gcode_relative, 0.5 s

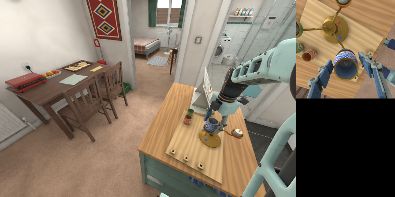R 470 12 1038, 2 -3 -100, -79 -61 0, 73. Base. Camera -2 171 1509, 71 33 -63, 42 -91 0

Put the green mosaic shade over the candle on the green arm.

G91 G1 X7.8 Y3.4 Z52.0
